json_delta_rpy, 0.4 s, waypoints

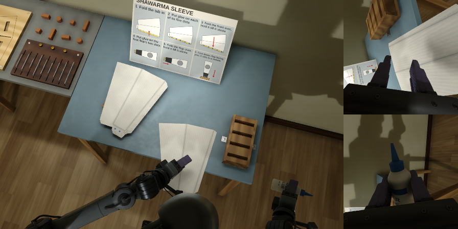R 409 -407 917, 78 -33 -54, -60 -15 -78, 39. L 442 -15 863, 63 -51 -59, -40 43 -81, 40. Base. Camera 175 -22 2091, 34 7 -94, 18 -98 0

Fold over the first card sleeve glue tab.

{"right": {"position": {"x": 0.4, "y": 0.1, "z": 0.2}, "rotation": {"roll": 0.1, "pitch": 0.0, "yaw": 0.1}, "grip": 0.01}, "left": {"position": {"x": 0.4, "y": -0.6, "z": 0.9}, "rotation": {"roll": 0.0, "pitch": -0.1, "yaw": 0.0}}, "base": {"forward": -12.9, "left": -92.0, "turn_left": 7.1}}
